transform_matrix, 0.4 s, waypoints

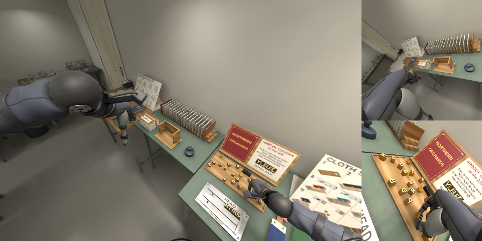R 339 -397 914, 1 0 -100, 94 -33 1, 6, tips 15 31 124, 15 61 125, 6 44 68, -10 40 60, -21 39 54. L 458 144 1320, 0 0 -100, -100 0 0, 96, tips 15 12 123, 21 -106 124, 4 -106 125, -13 -107 122, -28 -104 102. Base. Camera 135 -8 1617, 76 -7 -65, -10 -100 0
right matrix: 0.330 0.944 0.006 0.339 0.944 -0.330 0.000 -0.397 0.002 0.005 -1.000 0.914; gripper: 0.006; thumb: 0.015 0.031 0.124; index: 0.015 0.061 0.125; middle: 0.006 0.044 0.068; ring: -0.010 0.040 0.060; little: -0.021 0.039 0.054
left matrix: 0.000 -1.000 -0.001 0.458 -1.000 0.000 0.000 0.144 0.000 0.001 -1.000 1.320; gripper: 0.096; thumb: 0.015 0.012 0.123; index: 0.021 -0.106 0.124; middle: 0.004 -0.106 0.125; ring: -0.013 -0.107 0.122; little: -0.028 -0.104 0.102
base: 0.000 0.000 0.000

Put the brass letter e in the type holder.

right matrix: -0.100 0.995 0.006 0.335 0.995 0.100 0.001 -0.371 0.000 0.006 -1.000 0.927; gripper: 0.000; thumb: 0.016 0.044 0.120; index: 0.017 0.049 0.121; middle: 0.006 0.044 0.064; ring: -0.010 0.041 0.058; little: -0.021 0.040 0.052
left matrix: 0.000 -1.000 0.000 0.458 -1.000 0.000 0.000 0.144 0.000 0.000 -1.000 1.320
base: 0.001 0.000 0.000
